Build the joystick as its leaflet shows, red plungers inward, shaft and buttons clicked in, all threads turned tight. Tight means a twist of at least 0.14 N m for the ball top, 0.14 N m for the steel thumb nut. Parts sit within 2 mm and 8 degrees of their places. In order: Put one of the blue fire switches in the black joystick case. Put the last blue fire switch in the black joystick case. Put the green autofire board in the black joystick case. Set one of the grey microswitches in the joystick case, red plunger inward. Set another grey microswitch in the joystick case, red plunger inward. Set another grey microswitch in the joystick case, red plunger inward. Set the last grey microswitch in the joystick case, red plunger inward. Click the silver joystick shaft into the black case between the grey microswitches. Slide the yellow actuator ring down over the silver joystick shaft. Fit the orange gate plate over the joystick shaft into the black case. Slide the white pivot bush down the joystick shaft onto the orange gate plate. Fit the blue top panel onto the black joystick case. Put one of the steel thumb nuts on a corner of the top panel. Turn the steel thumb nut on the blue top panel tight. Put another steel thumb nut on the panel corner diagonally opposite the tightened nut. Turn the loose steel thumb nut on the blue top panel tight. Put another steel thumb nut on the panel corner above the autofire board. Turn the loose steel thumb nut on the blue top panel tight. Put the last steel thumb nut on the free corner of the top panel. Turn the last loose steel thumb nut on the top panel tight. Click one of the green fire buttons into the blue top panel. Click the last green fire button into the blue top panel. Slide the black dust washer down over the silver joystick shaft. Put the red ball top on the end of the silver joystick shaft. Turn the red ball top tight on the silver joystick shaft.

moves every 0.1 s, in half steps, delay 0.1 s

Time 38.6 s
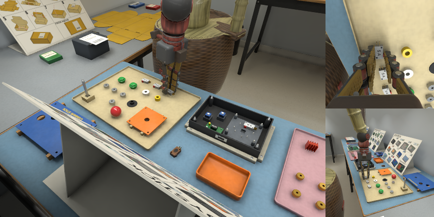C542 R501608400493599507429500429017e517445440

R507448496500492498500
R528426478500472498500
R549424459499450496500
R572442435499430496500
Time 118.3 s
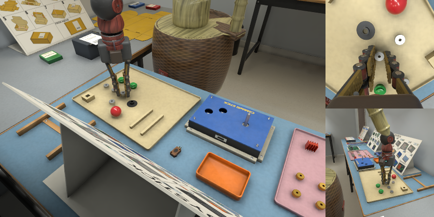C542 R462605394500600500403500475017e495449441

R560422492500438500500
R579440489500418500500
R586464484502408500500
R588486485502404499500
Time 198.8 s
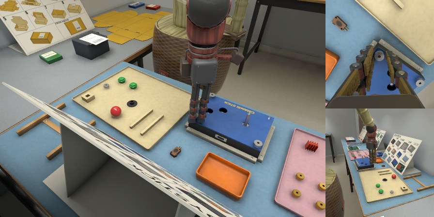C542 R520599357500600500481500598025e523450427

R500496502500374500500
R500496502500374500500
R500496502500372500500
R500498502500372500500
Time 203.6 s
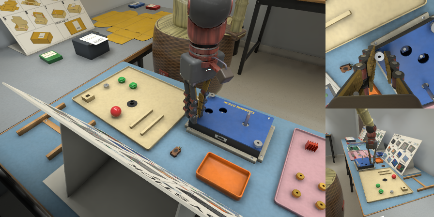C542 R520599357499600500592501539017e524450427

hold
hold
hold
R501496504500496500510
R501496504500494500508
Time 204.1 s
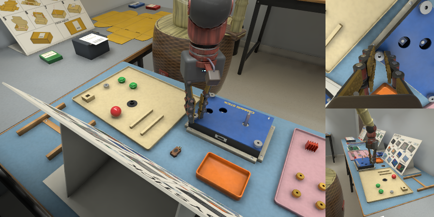C542 R520599357499600500599501517017e524450426

R501496504500494500500
R500496502500488500500
R499496504500448500500
R499496504500404500500
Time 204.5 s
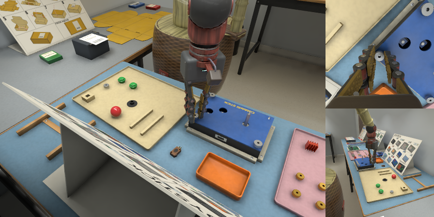C542 R520599357499600500598501522019e524450426

R501496504500380500500
R500496502500374500500
R500496502500374500500
R499496504500374500500
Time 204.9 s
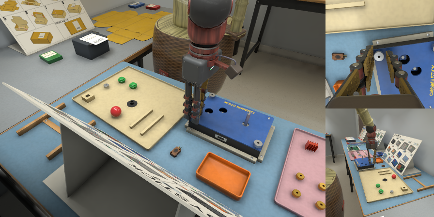C542 R520599357500600500546500589025e524450427

R499498504500374500500
R499498504500372500500
R500496502500372500500
R500496502500374500500
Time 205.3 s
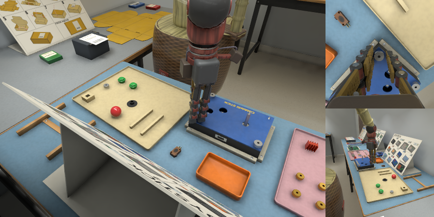C542 R520599357500600500470500595025e524450427

R500496502500374500500
R499496504500374500500
R498496501500372500500
R498496501500372500500
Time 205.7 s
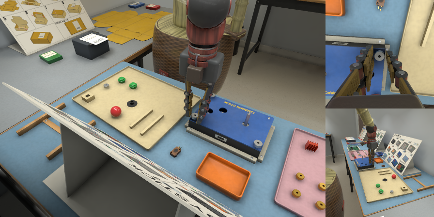C542 R520599357500600500407500536025e523450426

R500498502500374500500
R501496502500374500500
R501496502500374502500
R500496502500374502500
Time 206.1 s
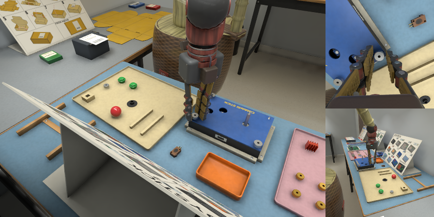C542 R519599357500600501413501450025e523450426

R501498504500374500500
R501498502500372500500
R501496502500372500500
R501496502500374500500
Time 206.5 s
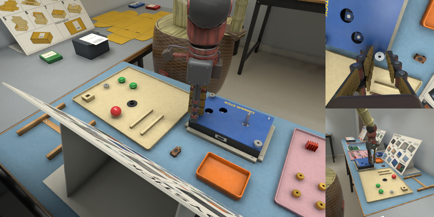C542 R519599357500600501485501401025e524450426

R501496502500374500500
R501496502500374500500
R501496502498374500500
R499496504498382500485
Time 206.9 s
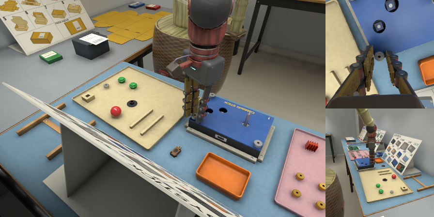C542 R520599357499600501568501427025e524450426

R499498504500426500500
R500496502500476500500
hold
R500496502500512500500
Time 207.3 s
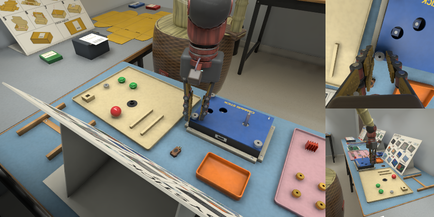C542 R520599357500600500596500472024e524450426

R499496504500550500500
R499496504500596500500
R500496502500622500500
R500496502500626500500
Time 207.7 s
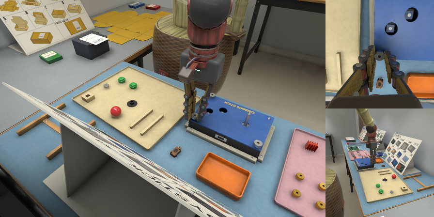C542 R520599357500600500581500442017e524450426

R500496502500626500500
R500496502500626500500
R500496502500626500500
R499496504500628500500
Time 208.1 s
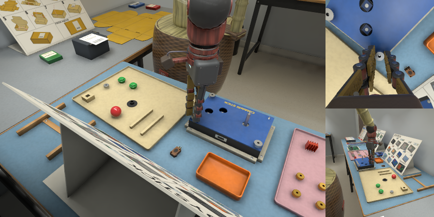C542 R519599357500600501505501400017e524450426

R499496504500628500500
R499496504500626500500
R499496504500626500500
R499498504500628500500
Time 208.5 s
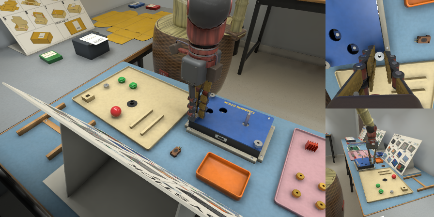C542 R519599357500600501425500433017e523450426

R499498504500628500500
R499498504499626498500
R499498504498626500500
R499498504500626500500
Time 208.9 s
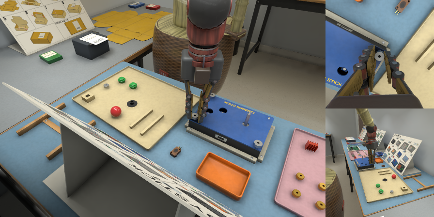C542 R520599357500600501401500517017e523450426

R499498504500628500500
R499498504500628500500
R499498504500626500500
R499498504500626500500
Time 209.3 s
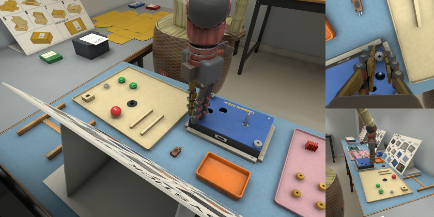C542 R520599357500600500452500588017e523450426

R499498504500626500500
R499498504500628500500
R499498504500628500500
R499498504500626500500
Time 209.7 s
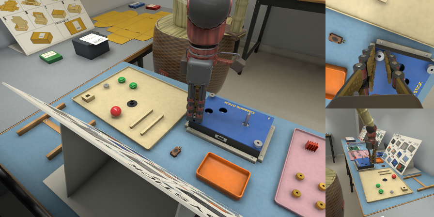C542 R520599357500600500538500592017e523450426

R499498504500626500500
R499498504500618500500
R501498504500576500500
R501498504500530500500
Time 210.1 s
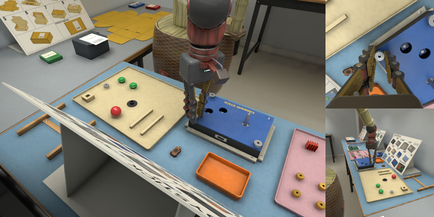C542 R520599357500600500595500530017e523450426

hold
hold
R501498504500496500510
R501498504500492500508
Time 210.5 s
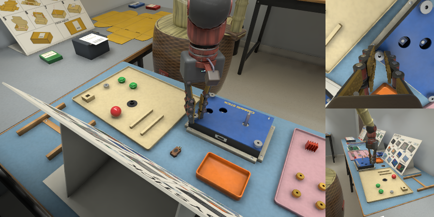C542 R520599357500600500599500517017e524450426

hold
R501498504500490500500
R501498504500450500500
R500496502500404500500
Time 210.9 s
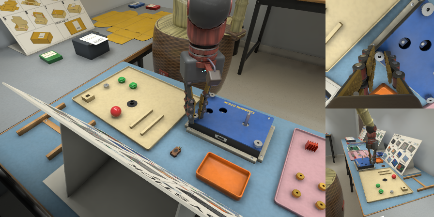C542 R520599357500600500598500522021e524450426

R499496504500378500500
R499496504498374500500
R499496504498374500500
R500494502500374502500
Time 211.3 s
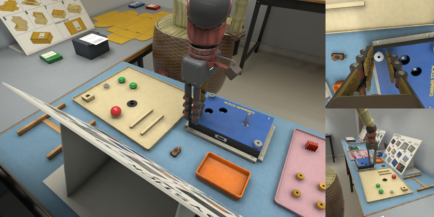C542 R520599357500600500556500583025e524450426

R500496502500372502500
R500496502500372500500
R499498504500374500500
R499496504500374500500
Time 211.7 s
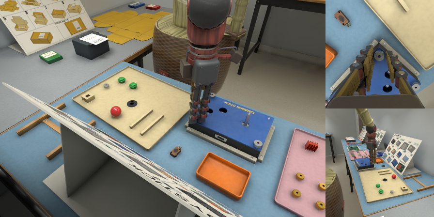C542 R520599357500600500470500595025e523450426

R499496504500374500500
R498496501500374500500
R498496501500372500500
R500496502500372500500
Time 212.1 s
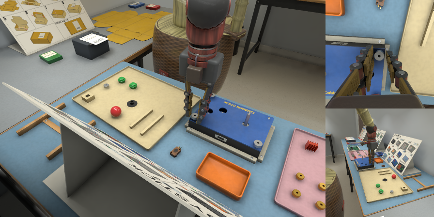C542 R519599357501600500403500526025e523450426

R500496502500374500500
R501498502500374502500
R501498502500374502500
R501496502500374500500
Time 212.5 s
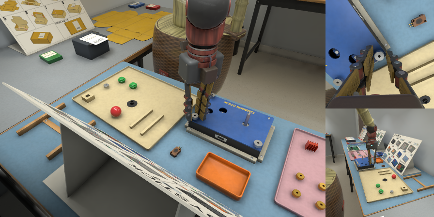C542 R519599357500600501413500450025e523450426

R500496502500374500500
R500496502500372500500
R501498502500372500500
R501496502500374500500
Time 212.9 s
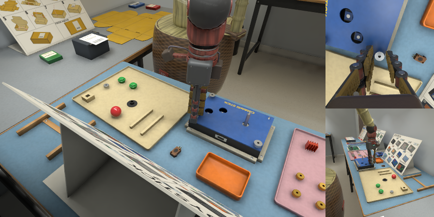C542 R519599357500600501485501401025e524450426

R501496502500374500500
R501496504498374500500
R501496504498374500500
R501496504500382500485
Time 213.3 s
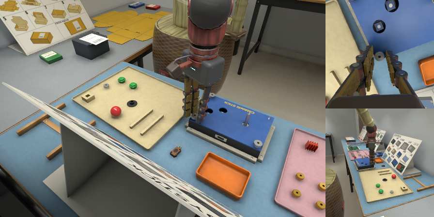C542 R520599357500600500568501427025e524450426

R500496502500426500500
R500498500500476500500
hold
R501496502500510500500
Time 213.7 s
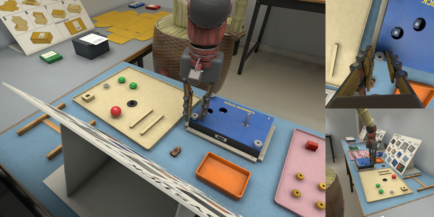C542 R520599357500600500596500472025e524450426

R501496504500550500500
R499496504500596500500
R499496504500622500500
R499496504500626500500
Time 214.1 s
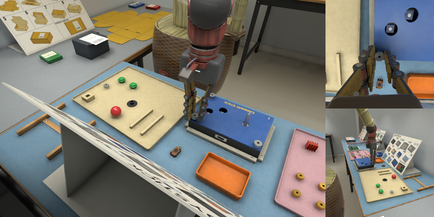C542 R520599357500600500581500442017e524450426

R499496504500628500500
R499496504500628500500
R499496504500626500500
R499496504500626500500
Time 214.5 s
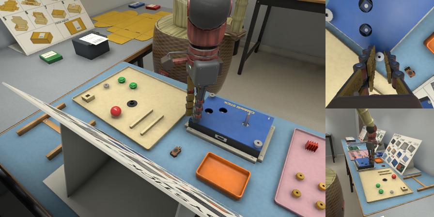C542 R520599357500600501505501400017e524450426

R499496504500626500500
R499496504500628500500
R499496504500628500500
R499496504500626500500
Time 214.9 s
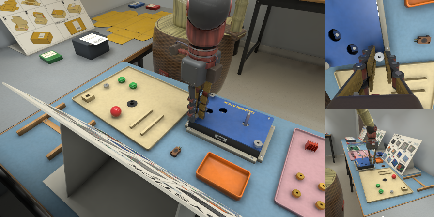C542 R519599357500600501425500434017e523451426

R499496506500626500500
R501496504500626500500
R501496504500628500500
R501496504500628500500
